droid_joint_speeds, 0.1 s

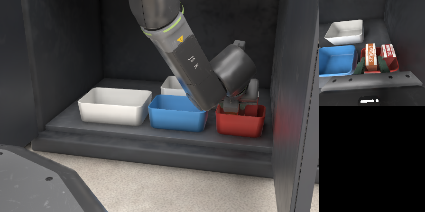R joints 76 109 33 -70 -25 -132, 325 -767 140, 56 -55 -62, -70 -71 0, 36. Torso joints 64. Camera -350 -147 487, 80 -48 -36, -52 -85 -1

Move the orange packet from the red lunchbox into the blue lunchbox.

[0.00, 0.00, 0.00, 0.00, 0.00, 0.00, 0.67, 0.000]
